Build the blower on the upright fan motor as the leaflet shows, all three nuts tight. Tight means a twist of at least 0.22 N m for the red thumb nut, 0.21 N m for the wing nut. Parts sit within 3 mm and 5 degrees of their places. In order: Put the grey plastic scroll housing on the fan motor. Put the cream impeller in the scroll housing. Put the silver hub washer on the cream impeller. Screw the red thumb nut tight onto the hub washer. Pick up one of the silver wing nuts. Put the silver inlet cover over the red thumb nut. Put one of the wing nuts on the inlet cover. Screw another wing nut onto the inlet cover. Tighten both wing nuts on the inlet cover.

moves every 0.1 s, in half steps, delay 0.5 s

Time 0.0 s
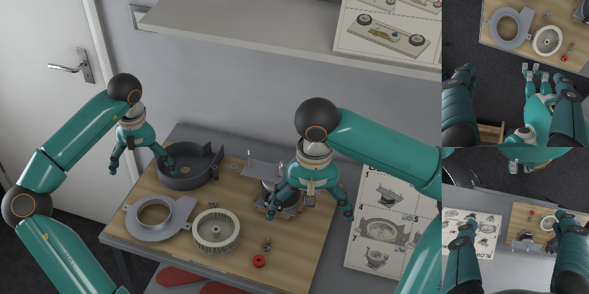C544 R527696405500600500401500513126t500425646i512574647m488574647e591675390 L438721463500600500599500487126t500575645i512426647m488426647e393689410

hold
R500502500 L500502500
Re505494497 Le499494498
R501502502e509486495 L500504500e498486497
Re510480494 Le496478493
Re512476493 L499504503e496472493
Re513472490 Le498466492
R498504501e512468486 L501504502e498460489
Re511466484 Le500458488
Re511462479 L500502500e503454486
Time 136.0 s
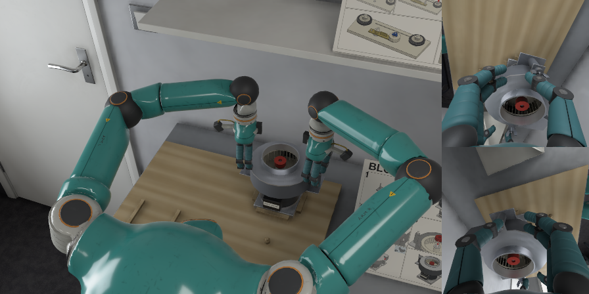C544 R544752480501600500442500418033t500472647i512522647m488522647e581688415 L499753500500600500518500598027t500522645i512478647m488478646e424702496

R521502527 L526502519t500506502
R529502517t500496502 L530502510t500507502
R533502504t500494502 L531502497t500506502
R533502489t500493503 L527502483t500505501
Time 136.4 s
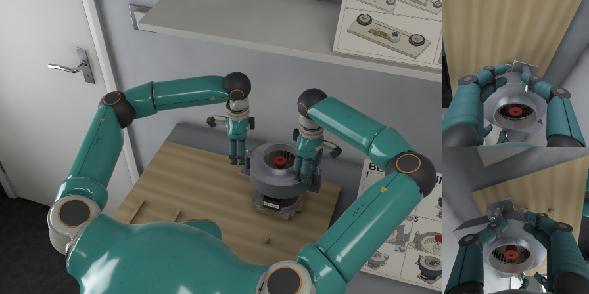C544 R540752485501600500442500418024t500481644i512522647m488522647e577689420 L496753505500600500517500598022t500517644i512478647m488478646e423702496

R528502476t500493502e518492475 L521500473
R516502469 L511500468
R501500467 L499498468t500498500
R487498471 L487498471t500496500
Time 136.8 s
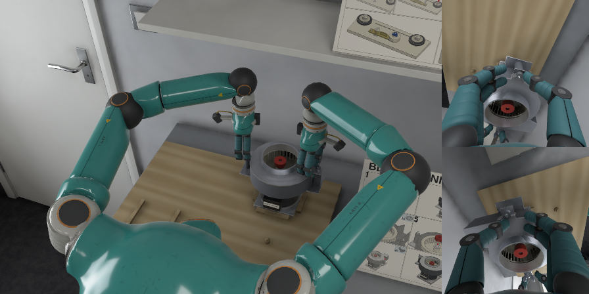C544 R544752489500600500443500418024t500481644i512522647m488522647e577690421 L501753508500600500517500599029t500524646i512478647m488478646e429702495

R477500477t500503499 L476500480t500494499
R471500487t500505499 L469502491t500492498
R466500502t500507499 L464502506t500493498
R467498515t500507499 L466500518t500495499
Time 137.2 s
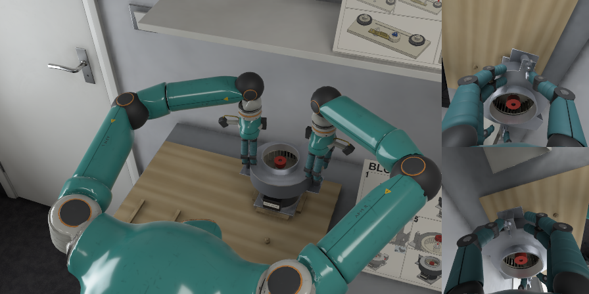C544 R547752484500600500443501418033t500472647i512522647m488522647e581689416 L503753503500600500517500599035t500530647i512478647m488478646e430702495

R471498529t500506499 L476502526
R490500534t500503499 L489504532
R505502535 L502504534t500502501
R518502529t500498500 L515502528t500504501
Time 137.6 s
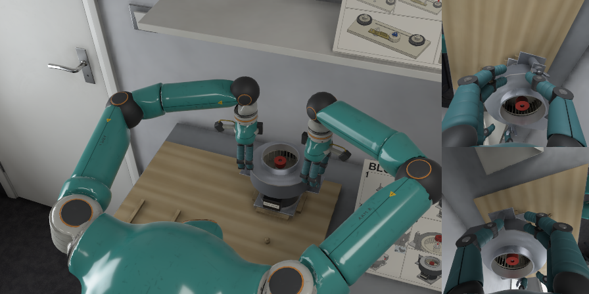C544 R543752480501600500442500419032t500473646i512522647m488522647e580689416 L499753500500600500518500598028t500523645i512478647m488478646e425702496

R526502519t500496501 L524502520t500506501
R532502506t500494501e505498492 L530502510t500507501
R535504495t500493502e511496484 L531502497t500506501
R531502481t500493502 L528500485t500505501
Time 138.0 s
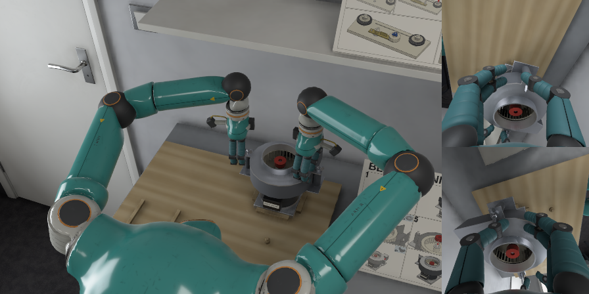C544 R540752486501600500443500418023t500482644i512522647m488522647e577690421 L496753505500600500517500598022t500518644i512478647m488478646e423703496

R522504470t500493502 L522500475t500503501
Rt500496501
R507502500 L499498503t500498500
R505502516t500504499 L489500521
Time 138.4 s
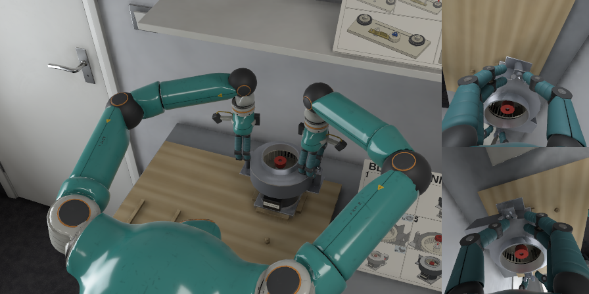C544 R545752489500600500443500418024t500481644i512522647m488522647e577690420 L501753508500600500517500599028t500523645i512478647m488478646e428703495

R501502525t500505499 L485500530t500496499
R498500524t500504499 L489500525
L494500513
hold
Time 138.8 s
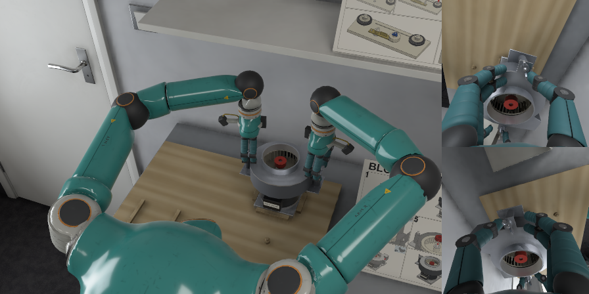C544 R547752486500600500443501418034t500471647i512522647m488522647e579690418 L503753506500600500517500599032t500527646i512478647m488478646e430702495

hold
hold
Rt500505500i500494500m500494500
hold
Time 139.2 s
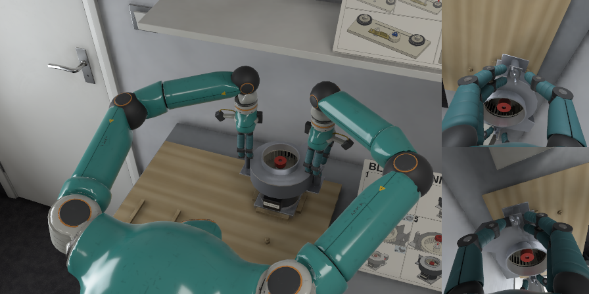C544 R547752490500600500443500418029t500476645i512522647m488522647e577691421 L501753511500600500517500599029t500524645i512478647m488478646e429703495

Rt500505500i500494500
Rt500505500i500494499m500499499
Rt500505500i500494500m500500499
Rt500505500i500494500
Rt500505500i500495500
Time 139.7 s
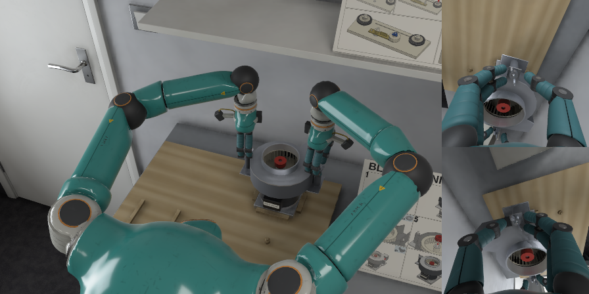C544 R547752490500600500443500418024t500479645i512520647m488520647e577691421 L501753511500600500517500599029t500524645i512478647m488478646e429703495

Rt500505500i500494500
Rt500505500i500494500
Rt500499500i500495500
Rt500510495i500492496m500491497
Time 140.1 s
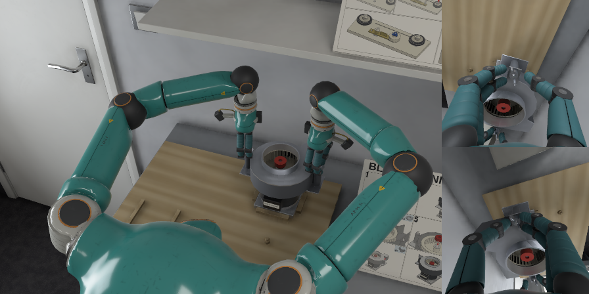C544 R547752490500600500443500418015t500485645i512513647m488519647e577691421 L501753511500600500517500599029t500524645i512478647m488478646e429703495

Ri500494496
R500502500500518500500t500511496i500494497
R500502500500548500500t500506498i500499500m500493498
R502502499500570500500t500506498m500491498e496488498
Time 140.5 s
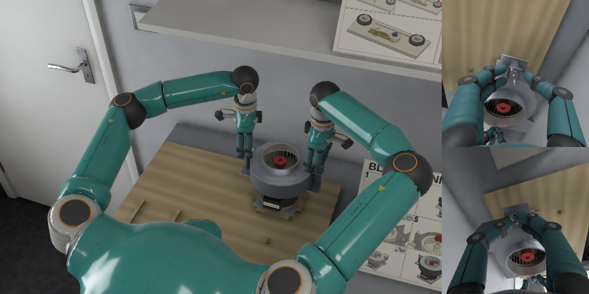C544 R548752490500600500443500418008t500489646i512508647m488520647e577691421 L501753511500600500517500599029t500524645i512478647m488478646e429703495

R502502499501578502500t500507497m500489497
R502502499501578502500t500508496m500488496
R502502499500578500500t500509496i500499500m500486496
R500502500500566500500t500510496m500485495e496490500
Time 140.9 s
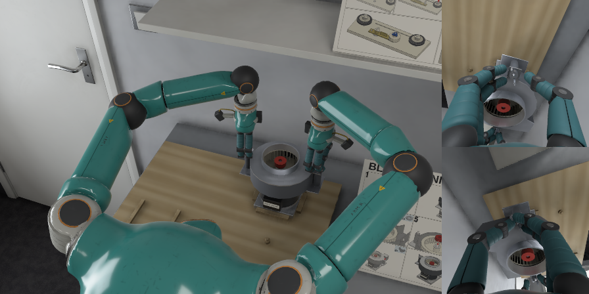C544 R548752490501600500435500424003t500491644i512503645m488519646e577690421 L501753511500600500517500599029t500524645i512478647m488478646e429703495

R500502500500546500500t500511495m500484494
R500502500500532500500t500512494m500482493
R500502500500528500500
R500500500500498500500t500514493i500499499m500480493
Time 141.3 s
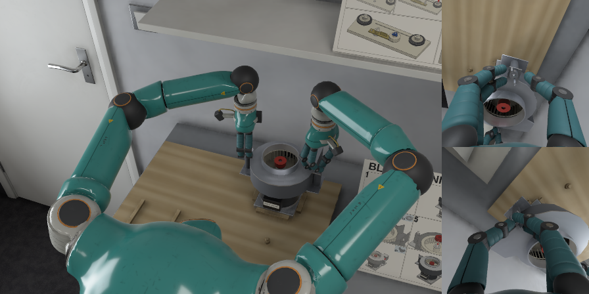C544 R548752490500600500404500471004t500491645i512503645m488520647e577688420 L501753510500600500517500599029t500524645i512478647m488478646e429703495

hold
Rt500515492i500498498m500479492
hold
Rt500517492i500496499m500478492
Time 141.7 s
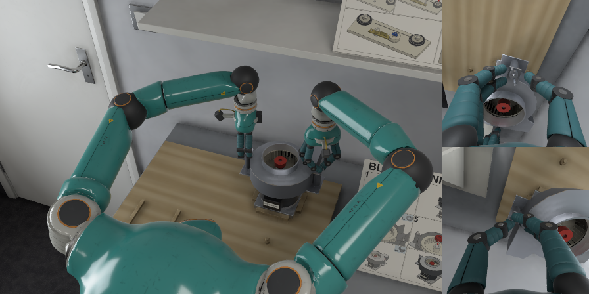C544 R548752490500600500400500503004t500490645i512502645m488522647e576687420 L501753510500600500517500599029t500524645i512478647m488478646e429702495

hold
R500500500500516500500t500518491i500495498m500476491
R500500500500536500500
R500500500502534499500t500520489i500495497m500475490
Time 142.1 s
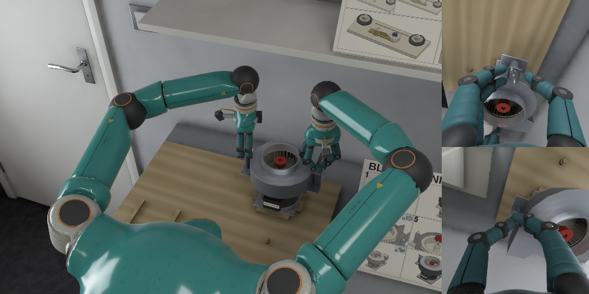C544 R548752490500600500400500499004t500491644i512502644m488521647e576688420 L501753511500600500517500599029t500524645i512478647m488478646e429702495

hold
Rt500521488i500494497m500474489
hold
Rt500523487i500493496m500472488 Lt500499500i500502500m500501500
Lt500495500i500505500m500504500
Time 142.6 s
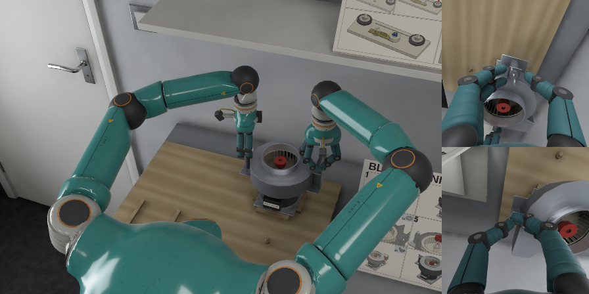C544 R548752490500600499401500516004t500491645i512502645m488521647e576687420 L501753511500600500517500599029t500524645i512478647m488478646e429702495

Rt500524486i500492496m500471488 Li500505500
Lt500495500i500505500m500504500
Rt500525484i500491495m500470486 Lt500495500i500505500m500504500
Lt500495500i500505500m500504500
Rt500526484i500490495m500469486 Lt500495500i500505500m500504500
Rt500527483i500489494m500468485 Lt500495500i500505500m500504500
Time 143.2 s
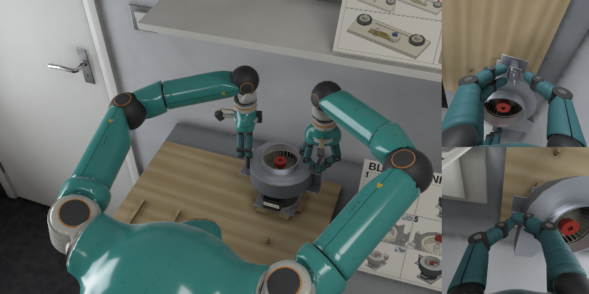C544 R548752490500600500401500517004t500491645i512502645m488521647e576687420 L501753511500600500517500599024t500521645i512480647m488480646e429702495

Lt500495500i500500499m500504500
Lt500495500i500500499m500504500
Lt500501500m500504500
Lt500498499i500502499m500501500
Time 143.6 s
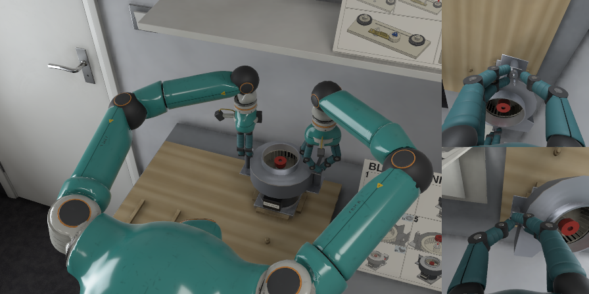C544 R548752490500600499401500517003t500491645i512502645m488521647e576687420 L501753511500600500517500599013t500515645i512485647m488485646e429702495

Lt500486494i500512496m500510496
Lt500477487i500519492m500516492
L500500500500502500500t500478488m500516492
L500502500500536500500t500481489i500518492m500514493
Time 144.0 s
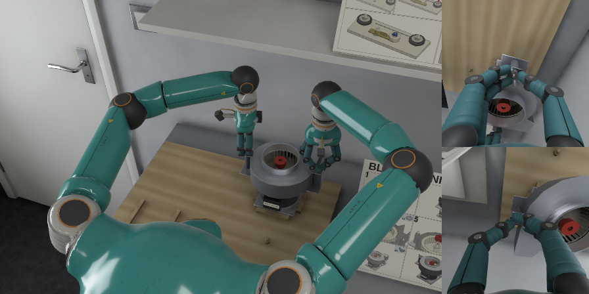C544 R548752490500600499401500517003t500491645i512502645m488521647e576687420 L501753511500600500517500599008t500511646i512485647m488488647e429702495

L500502500500582500500
Ri500490495m500468484 L500502500500610500500i500518492m500514493
L500502500498618501500t500483489i500519491m500515492
L500502500498618501500t500482489
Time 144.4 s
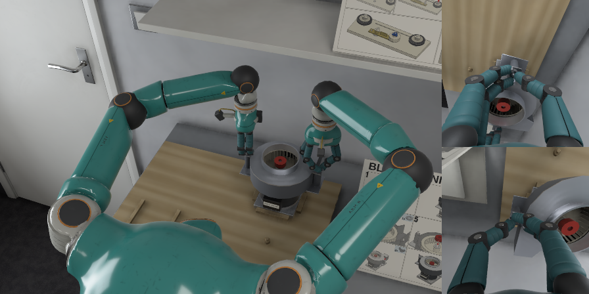C544 R548752490500600499401500517003t500491645i512502645m488521647e576687420 L501753510500600500518500598000t500504642i512488646m488493645e429702495

L500502500500618500500i500520491m500516492
L499502498500606500500t500480487i500520490m500517491
L498502501500588500500i500521490
L498502501501578502500
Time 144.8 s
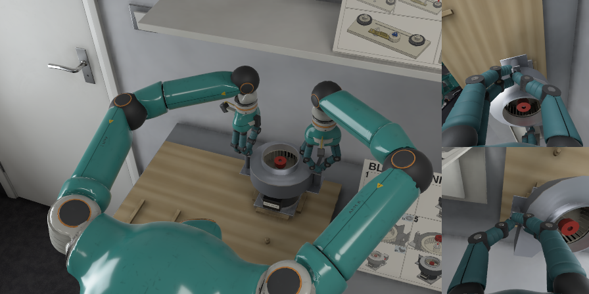C544 R548752490500600499401500517003t500491645i512502645m488521647e576687420 L501753510500600500579500562000t500504642i512488646m488493645e429703495

L498502501501576502500t500478486i500522489m500518490
L498502501500574500500
L498502501500576500500
Ri500491496m500467484 L498502501501576502500
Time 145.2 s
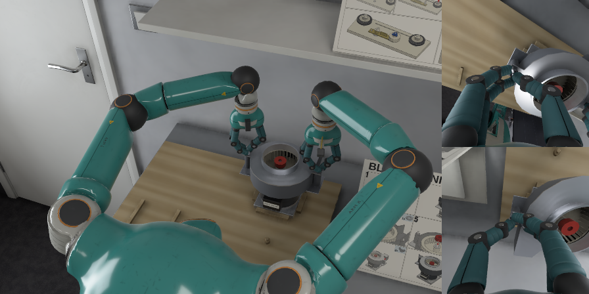C544 R548752490500600499401500517003t500491645i512502645m488521647e576687420 L501753510500600500599499488000t500504642i512488646m488493645e429704495

L498502501501576502500
L498502501501574502500
L498502501500574500500
L498502501502576499500
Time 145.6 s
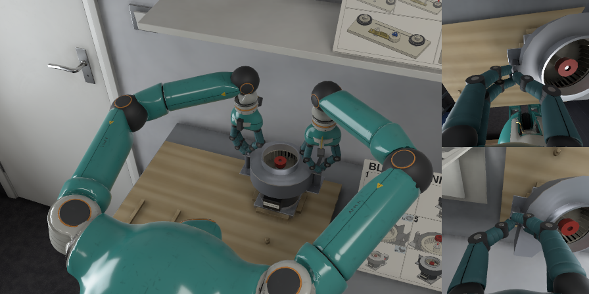C544 R548752490500600499401500517003t500491645i512502645m488521646e576687420 L501753509501600499577499437000t500504642i512488646m488493645e429705495

L498502501502576499500
L498502501501576502500
L498502501501576502500
L498502501502576499500
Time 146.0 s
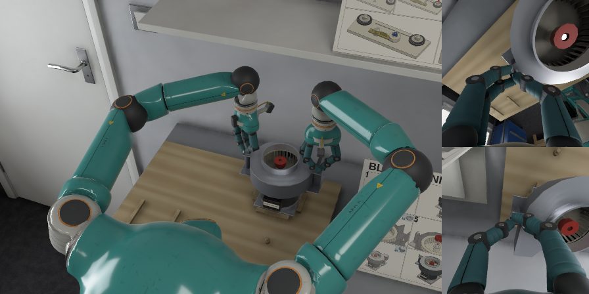C544 R548752490500600499401500517003t500491645i512502645m488521647e576687420 L501753509500600499532499405000t500504642i512488646m488493645e429705495

L498502501502576499500
L498502501502576499500
L499502503502574499500
Ri500492496 L499502503502560499500
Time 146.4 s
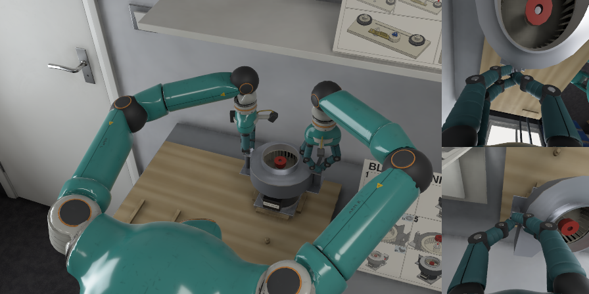C544 R548752490500600499401500517003t500491645i512502645m488521647e576687420 L501753509500600499476499403000t500504642i512488646m488493645e429705495

L498502501500542500500
L498502501500530500500
L500502500502526499500
L500502500502526499500
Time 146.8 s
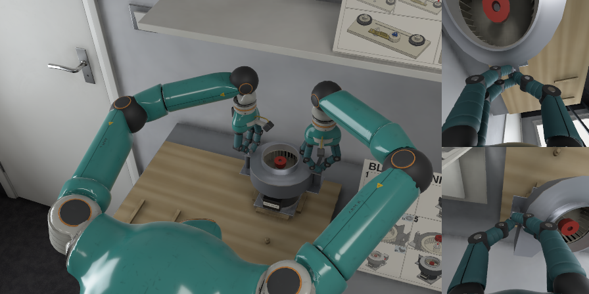C544 R548752490500600499401500517003t500491645i512502645m488521647e576687420 L500753510500600499428500431000t500504643i512487646m488494644e428706495

L498502501502526499500
L500502500500520500500i500525488m500516492
R500500500500500500500i500493497m500467483 L500500500500498500500
hold
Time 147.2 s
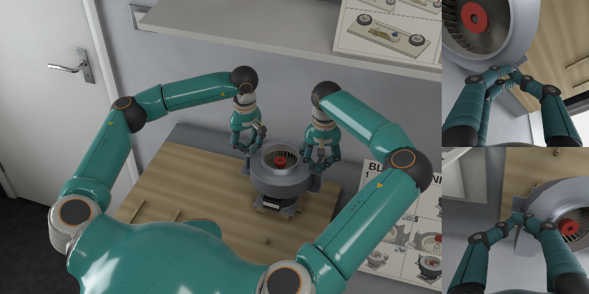C544 R548752490500600499401500517003t500491645i512502645m488521647e576687420 L500753510500600499413500451000t500504642i512486647m488495644e428706495

hold
hold
hold
L500500500502516499500
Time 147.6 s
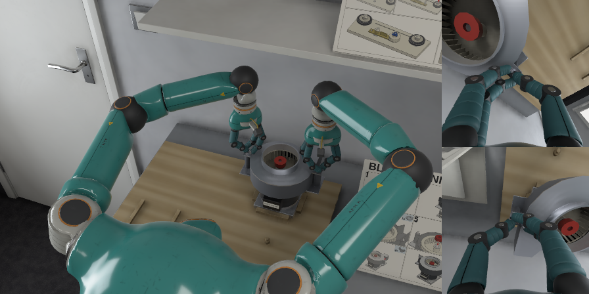C544 R548752490499600499401499516003t500491645i512502645m488521646e576688420 L500753510500600499408499460000t500504642i512486647m488495644e429706495

L500500500502530499500
L500500500499522498500
hold
hold
L499500498502508499500
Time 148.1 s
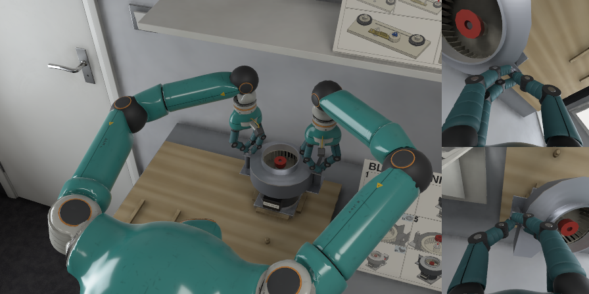C544 R548752490499600499401499516003t500491645i512502645m488521646e576688420 L500753510500600499407499463000t500504643i512486647m488495644e429706495

L499500498502514499500
hold
hold
Rt500521487i500496498m500474488 Lt500483490i500520491m500511494
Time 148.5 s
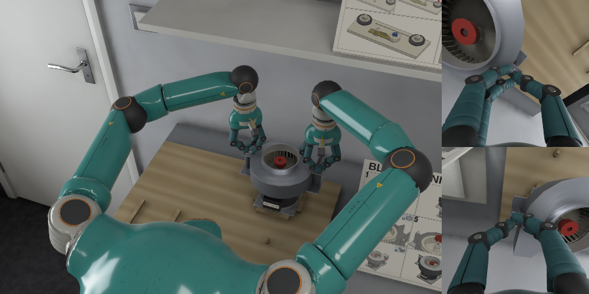C544 R548752490499600499401499516003t500491645i512502645m488521646e576688420 L500753510500600499404499471000t500504643i512486647m488495644e429706495

Rt500508496i500498499m500491497 Lt500494497i500507498m500504498
Rt500499500i500501500m500501500 Lt500501500i500499500m500499500
Rt500498500i500502500m500501500 Lt500502500i500498500m500498500
Rt500497500i500504500m500502500 Lt500504500i500497500m500497500
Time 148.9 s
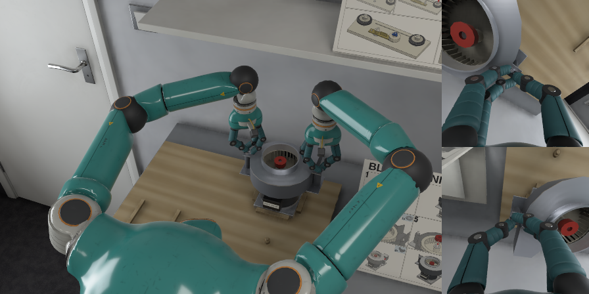C544 R548752490499600499401499516003t500491645i512502645m488521646e576688420 L500753510500600499403500476000t500504643i512486647m488495644e429706495

Rt500496500i500505501m500503500 Lt500505501i500496500m500496500
Rt500489500i500519501m500507499 Lt500516502i500491499m500487501
Rt500488500i500522501m500508499 Lt500518502m500484501
Ri500518501m500503500 Lt500513502i500497500m500488502
Rt500497501i500506501m500498501 Lt500505501i500502500m500495501
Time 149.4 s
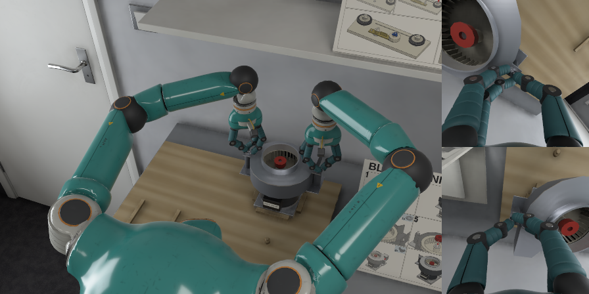C544 R548752490500600499401500516008t500489645i512503645m488524647e576688420 L500753510500600499403500477000t500505642i512483647m488493645e428706495

Ri500499501m500494501 Lt500500501m500500501
Rm500493500
Rt500501500m500493500
hold
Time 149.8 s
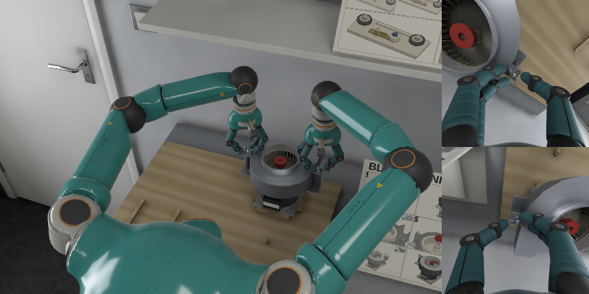C544 R548752490500600499401500517032t500477645i512522646m488531646e576687420 L500753510500600499403500477027t500522645i512476647m488479646e428706495

R500498500t500496500i500505500m500502500 L500498500t500504500i500496500m500496500
R500486500t500487500i500514500m500513499 L500486500500498500500t500513500i500487500m500487500
R499474498t500484500i500516500m500519499 L499472498500494500500t500516500i500484500m500483500
R494466487m500513500 L490466487500490500500i500487500
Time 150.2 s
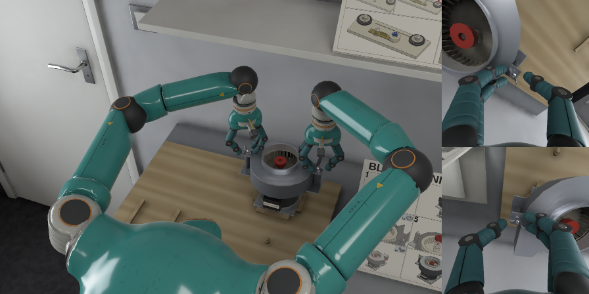C544 R548752490500600499401500517028t500477646i512521647m488524647e576687420 L500753510500600499403500477026t500522645i512479647m488479647e428706495

R488466472m500505500 L480466475500486500500t500507500
R477472451i500503500 L466472455500482500500
R470482432e519476458 L455482438498478501500
R463492420e522478452 L445492425498476501500e446488507
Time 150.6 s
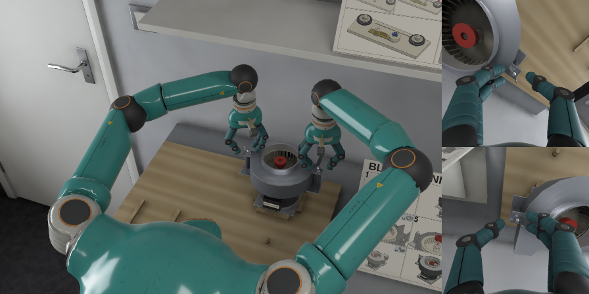C544 R548749490500600499401500517048t500467646i512531647m488533647e576686420 L500750510500600500403500475046t500532646i512469647m488469647e428704495

R461498412e522482452 L441496421498476501500e441476503
R459498410e519486454 L440498420498476501500e446478500
R463498415e515488458 L443496422498478501500
R467498431e512488465 L453498435498482501500
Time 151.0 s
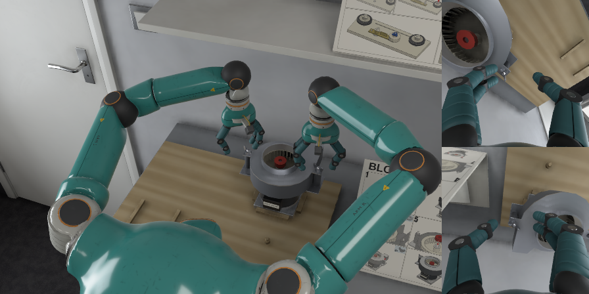C544 R543743479500600500401500516060t500461646i512537647m488538647e579682413 L493744500500600500407500462060t500539646i512462647m488462647e421702496

R474500446 L464498449498486501500
R486500469 L479500473498492501500
hold
L500500500
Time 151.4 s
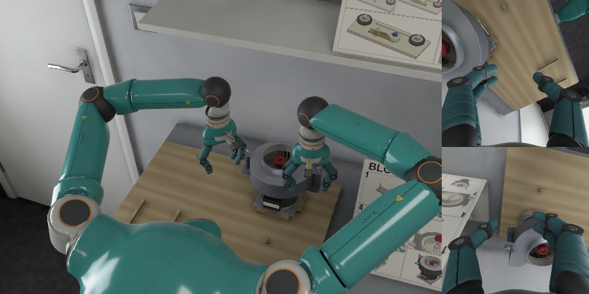C544 R535743460500600500401500517060t500461646i512538647m488538647e583678403 L481743483500600500415500447060t500539646i512462647m488462647e409697496

hold
hold
hold
hold
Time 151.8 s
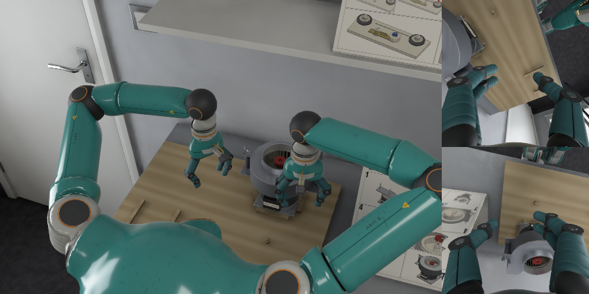C544 R531743453500600500401500517060t500461646i512538647m488538647e584677399 L476743476500600500419500441060t500539646i512462647m488462647e405696496

hold
hold
hold
hold
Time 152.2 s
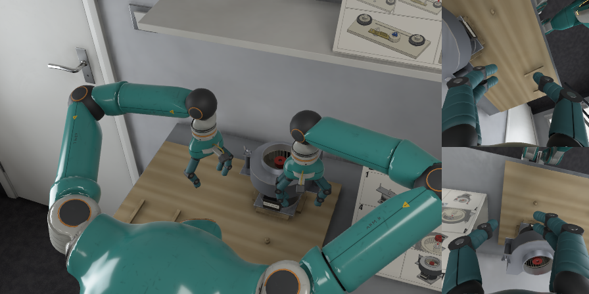C544 R532743453500600499401500517060t500461646i512538647m488538647e584677400 L476743476500600500419500441060t500539646i512462647m488462647e405696496

hold
hold
hold
hold
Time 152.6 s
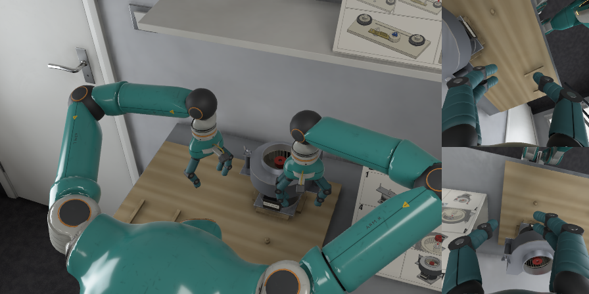C544 R532743453500600499401500517060t500461646i512538647m488538647e584677400 L476743476500600500419500441060t500539646i512462647m488462647e405696496

hold
